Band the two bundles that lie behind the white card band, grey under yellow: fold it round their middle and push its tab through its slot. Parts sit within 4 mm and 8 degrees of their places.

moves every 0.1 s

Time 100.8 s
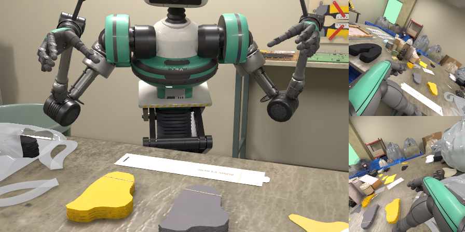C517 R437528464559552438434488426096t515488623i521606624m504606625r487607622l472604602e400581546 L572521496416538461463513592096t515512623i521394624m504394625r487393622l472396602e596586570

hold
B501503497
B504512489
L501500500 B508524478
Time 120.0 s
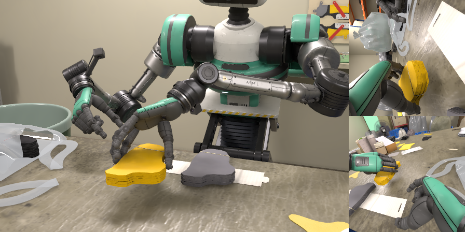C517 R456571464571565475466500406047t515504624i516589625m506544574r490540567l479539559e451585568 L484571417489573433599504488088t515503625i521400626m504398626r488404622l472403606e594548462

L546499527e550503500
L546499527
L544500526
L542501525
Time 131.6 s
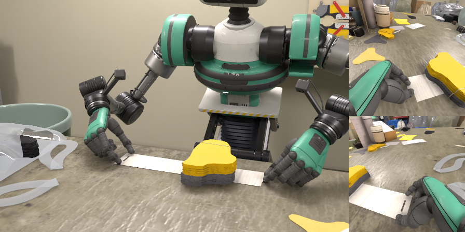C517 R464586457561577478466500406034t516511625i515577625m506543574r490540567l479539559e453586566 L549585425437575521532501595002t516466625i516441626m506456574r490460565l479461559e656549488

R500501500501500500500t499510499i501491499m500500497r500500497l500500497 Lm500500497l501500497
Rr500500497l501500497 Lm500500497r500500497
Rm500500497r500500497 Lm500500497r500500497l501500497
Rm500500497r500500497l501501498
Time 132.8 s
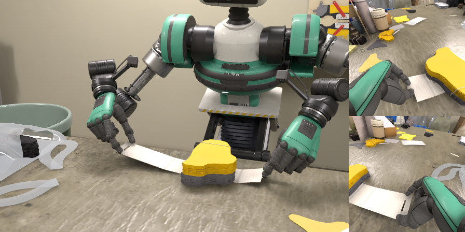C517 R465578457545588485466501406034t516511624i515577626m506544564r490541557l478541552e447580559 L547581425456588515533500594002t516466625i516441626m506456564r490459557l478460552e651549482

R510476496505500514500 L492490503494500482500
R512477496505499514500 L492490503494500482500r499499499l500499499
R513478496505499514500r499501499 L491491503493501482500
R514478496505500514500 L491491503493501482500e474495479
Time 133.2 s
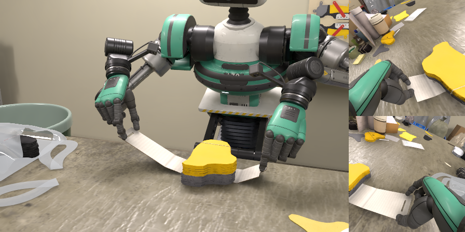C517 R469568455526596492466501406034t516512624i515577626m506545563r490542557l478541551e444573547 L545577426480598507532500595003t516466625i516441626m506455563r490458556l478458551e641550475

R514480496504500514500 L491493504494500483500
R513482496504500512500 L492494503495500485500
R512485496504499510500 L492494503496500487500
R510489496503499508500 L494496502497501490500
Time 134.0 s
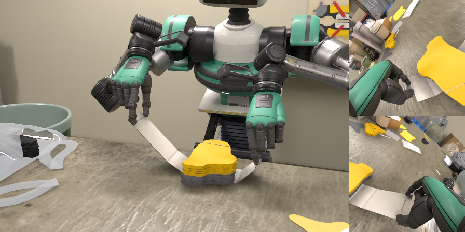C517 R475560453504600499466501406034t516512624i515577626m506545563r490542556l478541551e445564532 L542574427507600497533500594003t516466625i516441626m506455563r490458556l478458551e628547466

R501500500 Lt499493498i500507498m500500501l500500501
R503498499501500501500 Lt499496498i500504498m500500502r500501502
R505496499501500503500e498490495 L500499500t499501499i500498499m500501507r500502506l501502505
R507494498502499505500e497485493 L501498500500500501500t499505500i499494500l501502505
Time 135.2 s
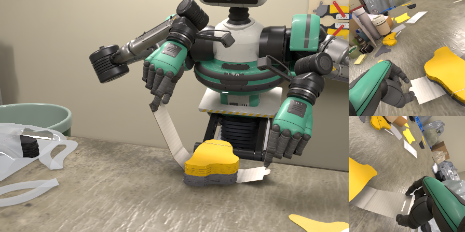C517 R488551449472595511466501406034t515512624i515577626m506545563r490542556l478541551e449538515 L547574425473596510532500595012t515472624i515434625m507456573r490459565l479460558e645548477

R516494495504500511500e512462486 L512506496507500519500l500501501
R512497496503500509500e511472490 L511509496506500518500m500500501
R508500497502500507500e509480493 L510512497506500518500
R506504498503500507500e509484494 L510514497506500518500
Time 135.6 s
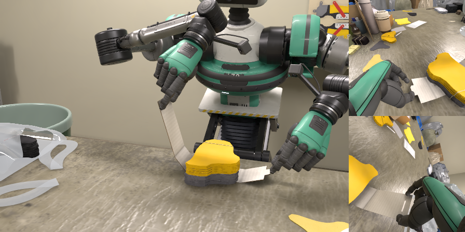C517 R493549447458589516466501406034t515512624i515577626m506545563r490542556l478541551e453525510 L552578424446582519533500594012t515472624i515434625m506456574r490459566l478461559e655547485

R506506498503500509500e512484493 L509513497506499517500
R507507498503500510500e513484493 L507509497504499511500
R508508498503500509500e514486493
R508509497503500506500e512490494 L500500500500500501500
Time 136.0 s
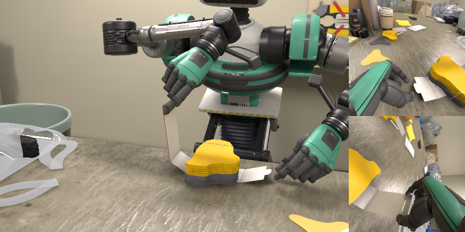C517 R495552446447582520466501406034t515512624i515577626m506545563r490542556l478541551e458519507 L554581423436573522532500595012t515472624i515434625m507456574r490459566l478461559e658546489

R508509498501499504500e510494495
R508509498e508496496
R507507498500500500500e505496498
R504504499
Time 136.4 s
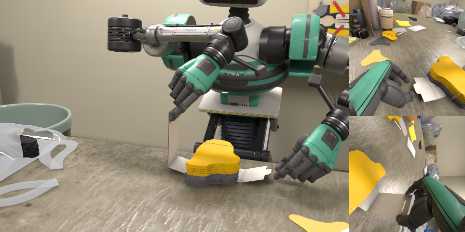C517 R498556445445581520466501406034t515512624i515577626m506545563r490542556l478541551e462517506 L553581423436573522532500595012t515472624i515434625m507456574r490459566l478461559e658546489

hold
R500500500
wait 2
Rr500501499
R500499500t501508500i501492499m500500501r500501500
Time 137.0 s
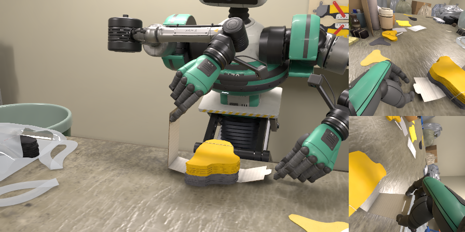C517 R498556445445581520466501406034t515512624i515577626m506545563r490542556l478541551e462517505 L553581423436573522532500595012t515472624i515434625m507456574r490459566l478461559e658546489

R500498500t500504500i500498500m500499505r500499502l501498502e501493501
R498496500499500499500t500499500i500505500m500498508r500498506l501498506e498490503
R496494502499500497500t500498500i500507500m500500507r500498509l500499505e493490506
R491493504498500493500i500507500m500500506l500499503e484489512
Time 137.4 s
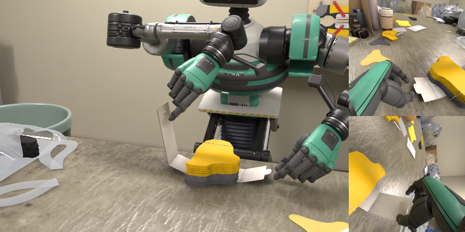C517 R498555445446582520466501406035t515511624i515581626m506543570r490540562l479539556e461514507 L553581423436573522532500595012t515472624i515434625m507456574r490459566l478461559e658546489

R486489505496500489500i500503500m500501504r500500504l500500502e477487518
R481487507495500486500e469493524
R478486508495500484500m500500501l501500502e466500527
R477486508494500483500
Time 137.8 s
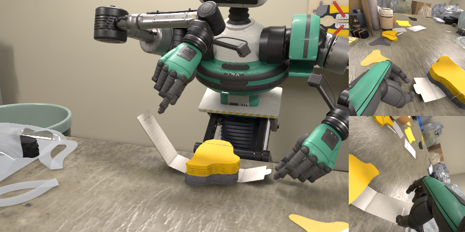C517 R491550447463592514466501406039t515510625i515584626m506544574r490540566l478539558e450510516 L553581423436573522532500595012t515472624i515434625m507456574r490459566l478461559e658546489

R477490508494500482500
R477494508494500482500l500500501
R478498508494500482500
R479500508494500482500
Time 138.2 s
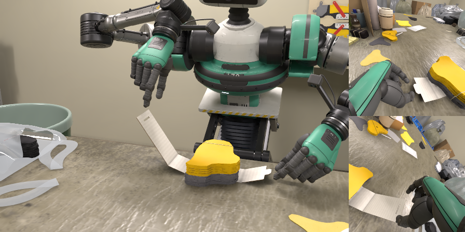C517 R483548450487599505467500406039t515510625i515584626m506543574r490540566l479539559e436516529 L553581423436573522532500595012t515472624i515434625m507456574r490459566l478461559e658546489

R479502508494500482500
R479504508495500483500
R479504508495500483500
R480504507494500482500
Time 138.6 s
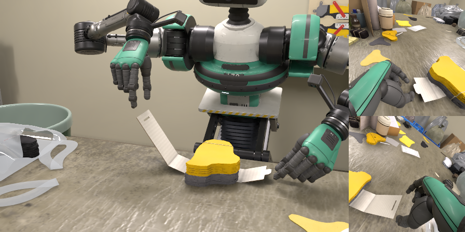C517 R475549453512599497467501406039t515510625i515584626m506543574r490540566l479539559e428522545 L553581423436573522532500595012t515472624i515434625m507456574r490459566l478461559e658546489

R481506506494500482500
R483509506494500482500
R486512505494500482500
R489515505494500482500
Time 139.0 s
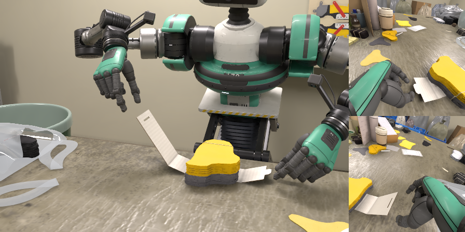C517 R470552455534593489467501406039t515510625i515584626m506543574r490540566l479539559e424528560 L553581423436573522532500595012t515472624i515434625m507456574r490459566l478461559e658546489

R491518504494500482500
R492520503494501483500
R492520503494501483500
R493521503494500482500
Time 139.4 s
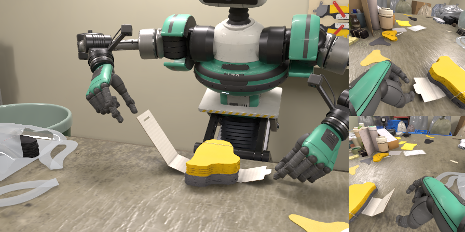C517 R467560456558579480466501406039t515510625i515584626m506543574r490540566l479539559e424531571 L553581423436573522532500595012t515472624i515434625m507456574r490459566l478461559e658546489

R493519502494500483500
R494512501496500489500
R497504501
hold
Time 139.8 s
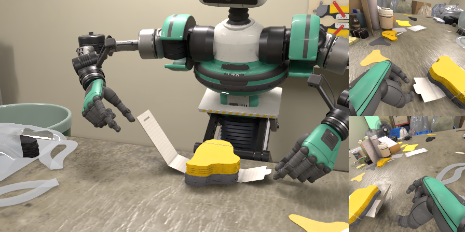C517 R465565457570567476467501406039t515510625i515584626m506543574r490540566l479539559e424532575 L553581423436573522532500595012t515472624i515434625m507456574r490459566l478461559e658546489

hold
hold
hold
R512505496500500502500t500505500i500495500 L500504503502500505500
R524510492501500504500t500510500i500490500 L501507505503499509500
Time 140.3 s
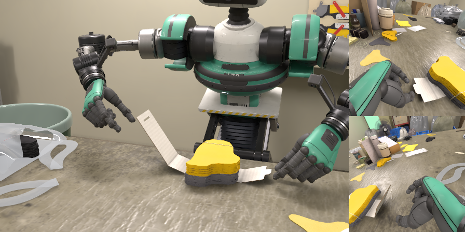C517 R466565456570568476467501406037t515510625i515583626m506543574r490540566l479539559e424533574 L553581424434572523533500595012t515472624i515434625m507456574r490459566l478461559e658546490

R529513491501500504500t500506500i500493500 L502506504503499507500
R527513491501500504500t501511499i501490499m500500499r500500499l500500499
R525513492t500499500i500497500m499500500r500500501l501500500 L497500502500500500500
R524512492t500503500i500498500m500500501r500500501 L494502503499500499500
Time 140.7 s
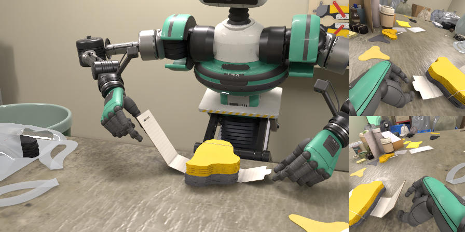C517 R476570453566571477467500406022t515520624i516572625m506543574r490540566l478539559e424536567 L553583425429567524532500595012t515472624i515434625m507456574r490459566l478461559e659546491

R522512493500500501500t501512498i501487497m500500499r500500499l500500499 L492503504499500497500
R521510494t500501500i499500500m501500500r500500499l500500501e502504484 L492502503499500496500
R518501494t499499500e502500486 L493499503501500501500
R517490495t499495501m500500501r500500501l500500501 L495496502503500508500
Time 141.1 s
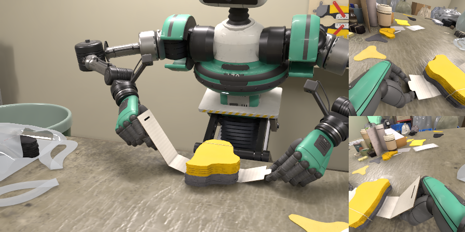C517 R486575449566572477467500406018t515523624i515570625m507543574r490540566l479539560e425537560 L550584426431569523532500595012t515472624i515434625m507456574r490459566l478461559e658548490

R518484495500500501500 L496494502503499512500
R520485494 L495495502504499512500
R522487492 L493494502504500511500
R524490492500500501500 L492495502504500511500
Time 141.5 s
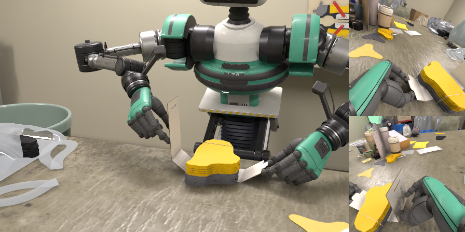C517 R494569447565573477467500406021t515521625i515572626m506543574r490540566l478539560e426538554 L547581427421555526531500595012t515472624i515434625m507456574r490459566l478461559e658549491

R525493492 L492495503503500509500
R524496492 L491496504502500506500
R522500493501500501500 L491496504
R520502494e507501481 L491496503
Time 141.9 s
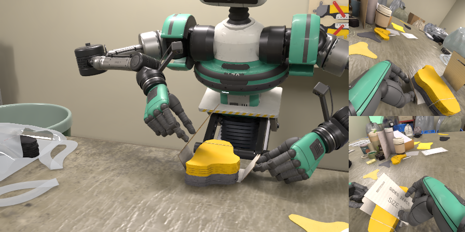C517 R504567443564574478467500406021t515521625i515572626m506543574r490540566l478539560e429539545 L543579428416547528532500595012t515472624i515434625m507456574r490459566l478461559e657552491

R518504494 L492496502
R516505495 L493498503
R513506496 L495499503
R510506497500500501500 L496499502
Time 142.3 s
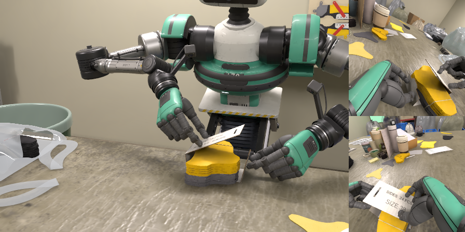C517 R511569441564574478467500406021t515521625i515572626m506543574r490540566l478539560e432541539 L541578429416547528532500595012t515472624i515434625m507456574r490459566l478461559e656553490

R507505498 L496499501
R506504498 L497499501
hold
hold
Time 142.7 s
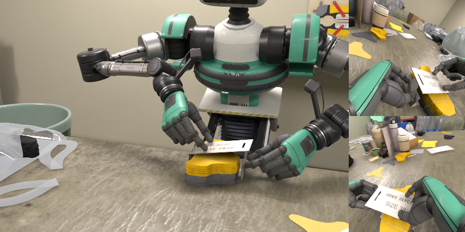C517 R513571440563575478467500406021t515521625i515572626m506543574r490540566l478539560e433542537 L539578430416547528532500595012t515472624i515434625m507456574r490459566l478461559e655553489

Lt501500501
hold
hold
R500501501t500499500 L499500501
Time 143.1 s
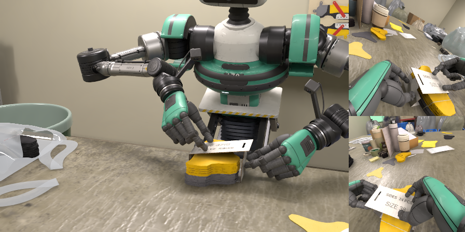C517 R513571440563575478467500406021t515522625i515572626m506543574r490540566l478539560e433542537 L539578430416547528532500595011t515472625i515434625m507456574r490459566l478461559e655553489

L498500501
Lt500500499
R500500500
hold
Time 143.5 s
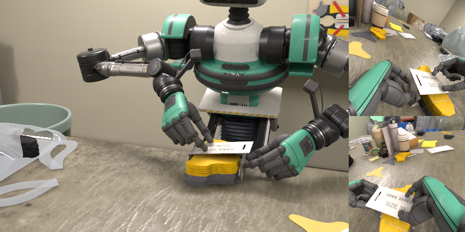C517 R513571440563575478467500406022t515521624i515572626m506543574r490540566l478539560e433542537 L539578430416547528532500595011t515472625i515434625m507456574r490459566l478461559e655553489

hold
hold
hold
R499499500
hold
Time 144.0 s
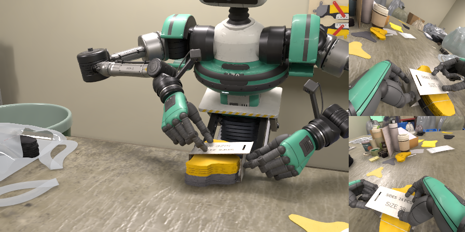C517 R513571440563575478467500406022t515521624i515572626m506543574r490540566l478539560e433542537 L539578430416547528532500595012t515472624i515434625m507456574r490459566l478461559e655553489

hold
hold
R500501501t499501500
hold
R500502500
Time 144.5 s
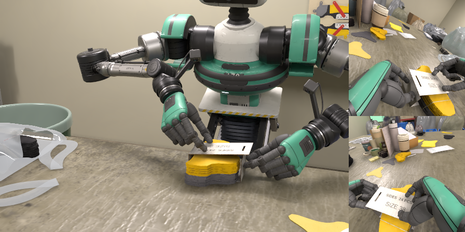C517 R513572440563575478467500406022t515521624i515572626m506543574r490540566l478539560e433542537 L539578430416547528532500595012t515472624i515434625m507456574r490459566l478461559e655553489

Rt500500499
R501501500
R501501500 Lt500500501
R500501501
